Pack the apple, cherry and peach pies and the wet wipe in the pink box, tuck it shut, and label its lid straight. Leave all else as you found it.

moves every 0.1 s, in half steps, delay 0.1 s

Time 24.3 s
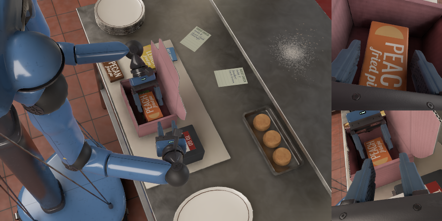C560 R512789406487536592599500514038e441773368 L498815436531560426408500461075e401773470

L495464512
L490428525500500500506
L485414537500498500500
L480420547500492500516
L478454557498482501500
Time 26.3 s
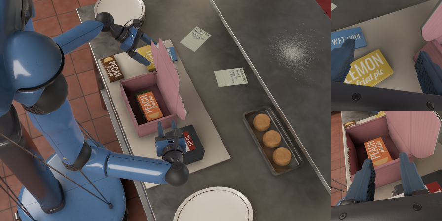C560 R512789406487536592599500514038e441773368 L500808498581558486483500401091e386773463

L537508545500462500500
L536508541501462502500
L534508536501462502500
L530506532500466500500
L519502518502480499500
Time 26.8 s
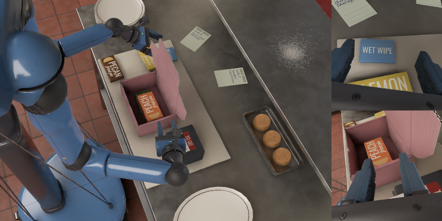C560 R512789406487536592599500514038e441773368 L509810509580558513515500401091e390773466

L507500505502492499500
hold
L497500500
hold
hold
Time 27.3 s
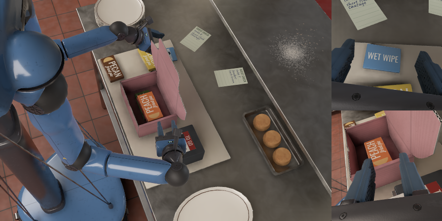C560 R512789406487536592599500514038e441773368 L511811511579558521525501403091e392773467

L522528507
L543558513
L545562511
L533552508
L517534504
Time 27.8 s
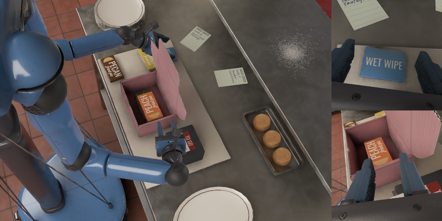C560 R512789406487536592599500514038e441773368 L519822514579558521525501403091e401773471

L503516500
hold
hold
L500500500500500500480
hold
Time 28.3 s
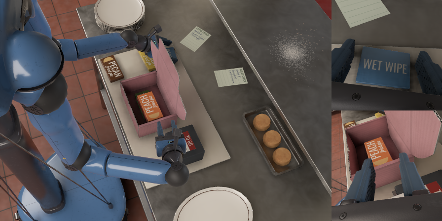C560 R512789406487536592599500514038e441773368 L520825514579557521525501403091e402773472

hold
hold
hold
hold
L499494498
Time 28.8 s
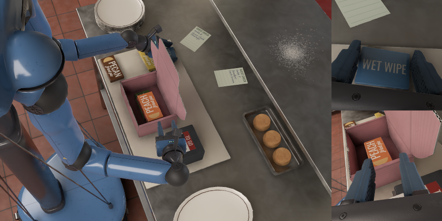C560 R512789406487536592599500514038e441773368 L520825514579557521525501403074e402773472

L492474494500504500500
L481454487498512501496
L472456480498522501500
L467470471500532500500
L464476468499538498500
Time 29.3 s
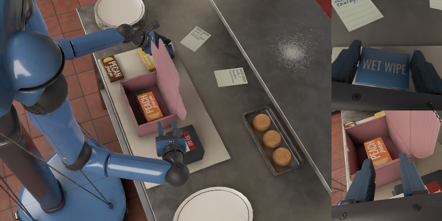C560 R512789406487536592599500514038e441773368 L516817510581558510513500401074e396773469

L461478468499540498500
L457478463500538500500
L452480457500538500500
L447476451498538501500
L441474442497538500500
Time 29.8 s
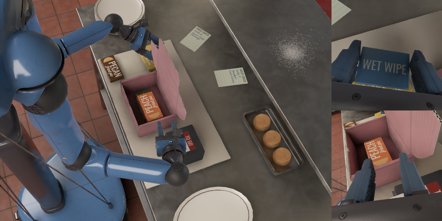C560 R512789406487536592599500514038e441773368 L505811501580558484480500402074e392773466

L437466431496536501500
L436458421496534501500
L451460407497532503500
L473468396497532503500
L497480391498534501500
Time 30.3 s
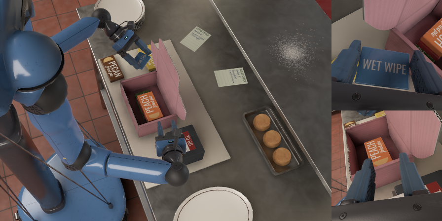C560 R512789406487536592599500514038e441773368 L489801478569558456447498415074e382772460

L519492391502534499500
L530498391502534499500
L533502394502534499500
L532504406500532497500
L528506420499528498500
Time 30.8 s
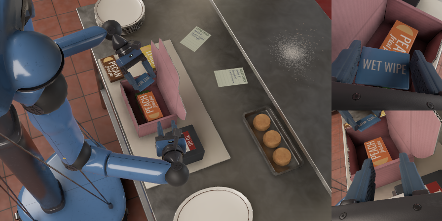C560 R512789406487536592599500514038e441773368 L494799451554558439425500434074e385773466

L521506442500520500500
L512504463500512500500
L505502482
hold
hold
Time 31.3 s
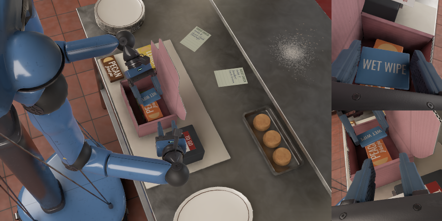C560 R512789406487536592599500514038e441773368 L498800437543558431415500447074e394773469

L503526492
L507550483
L507550486
L503536495
L500522500
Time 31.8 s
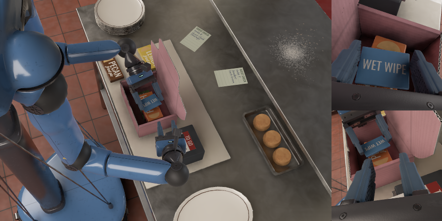C560 R512789406487536592599500514038e441773368 L500809435543558431415500447074e394773469

L497510500500500500514
hold
L500500500
hold
hold
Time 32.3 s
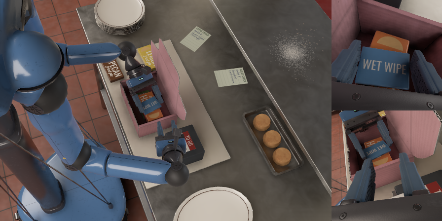C560 R512789406487536592599500514038e441773368 L499811435543557431415500447082e394773469

L500500500
hold
hold
L494468511
L488436526500500500490
L478432548500498500500
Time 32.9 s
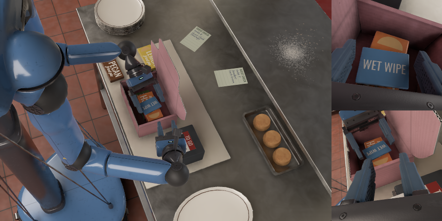C560 R512789406487536592599500514038e441773368 L499809436543557431415500447088e394773469

L469444565500496500470
L461458577500492500500
L458472582500490500460
L461482577500492500460
L466486564500494500461
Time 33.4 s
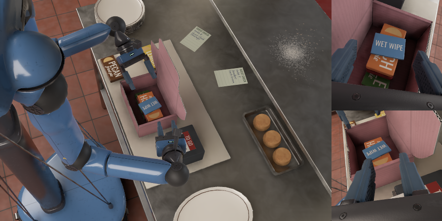C560 R512789406487536592599500514038e441773368 L489794456548557434419500442070e387773465

L477490547501494502500
L484494530501496502500
L492496515
hold
hold
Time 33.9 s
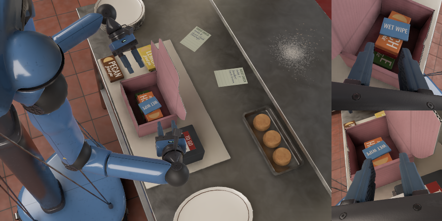C560 R512789406487536592599500514038e441773368 L484792465550558436421500439038e387773464

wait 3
B497499500
B486498500
B472496500
B458494500
B449492500
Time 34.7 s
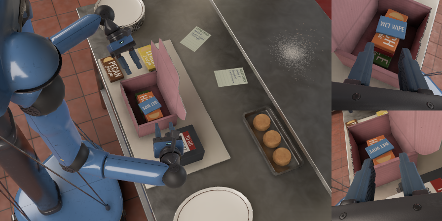C560 R506790403486536592599501514038e432773363 L479793462549558435421499439038e377773458

B443491499
B443491499
B447492500
B456493500
B467495500
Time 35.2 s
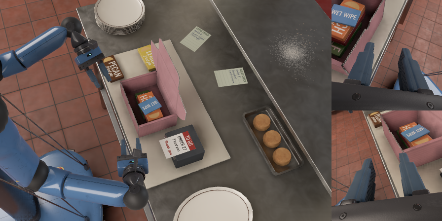C560 R477789385487536592599499514038e406773347 L450792445550558436421501439038e352773443

B480497500
R507502505
hold
hold
hold
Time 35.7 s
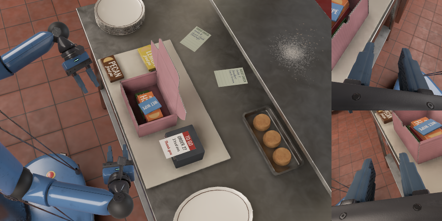C560 R472789382487536592599500514038e402773345 L444792441550558436421501439038e347773440

hold
hold
hold
hold
hold
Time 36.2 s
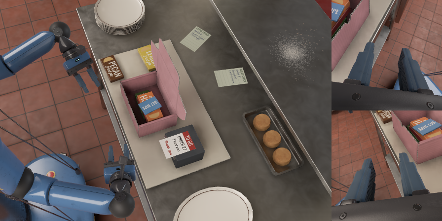C560 R472789382487536592599500514038e402773345 L444792441550558435421500439038e347773440

hold
R530486525500498500500 L528492532500502500495
R555468548500494500500 L551484562500504500500
R567464558500492500500 L563484575500506500500
R570464558501492502500 L567486577498506501500
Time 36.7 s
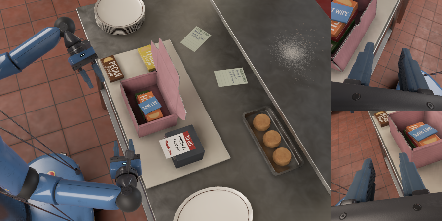C560 R480785389484536592599500517038e413772344 L452790450549558434419500441038e360773448

R570464558501492502500 L566484575498506501500
R567462555502492499500 L562482574500506500500
R563462554502492499500 L560482572503504500500
R563460554500492500500 L562482571503504500500
R566460554500490500500 L563482569500506500500
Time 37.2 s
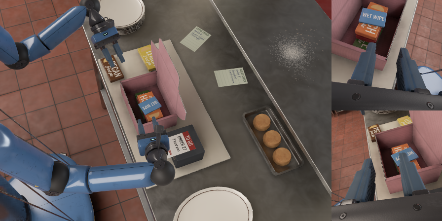C560 R498775405476535591597500525038e436765348 L470786471545558431416500445033e383767466

R569462554502490499500 L566482570500506500500
R569464554500492500500 L568484568500504500500
R566464554500492500500 L569484564502506499500
R556466546500492500500 L565484552502506499500
R547470539500494500500 L557486538503504500500
